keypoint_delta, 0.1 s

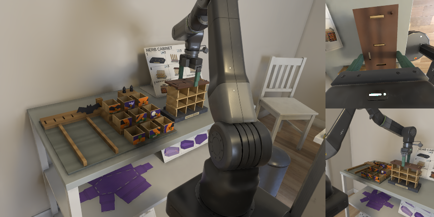R 150 366 1040, 0 100 0, 63 0 -78, 95. Base. Camera 547, 3 45 89, 100 -7 0

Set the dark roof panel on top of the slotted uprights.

R500497500505500492493500508 B500500500
